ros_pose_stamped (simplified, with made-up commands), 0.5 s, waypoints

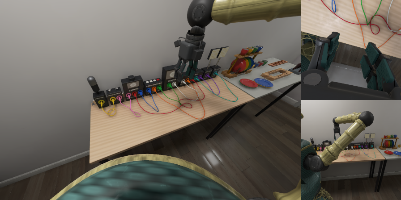R 565 -123 1151, 0 0 -100, 44 -90 0, 56. Base. Head 5 46. Camera 131 6 1415, 70 6 -72, 8 -100 0
pose: {position: {x: 0.5650, y: -0.1231, z: 1.1509}, orientation: {x: 0.974, y: 0.225, z: -0.002, w: 0.000}}
gripper: {position: 0.0560}
base: {forward: 0.0000, left: 0.0000, turn_left: 0.000}
head: {pan: 0.079, tilt: 0.798}

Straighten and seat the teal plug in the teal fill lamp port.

finished: true
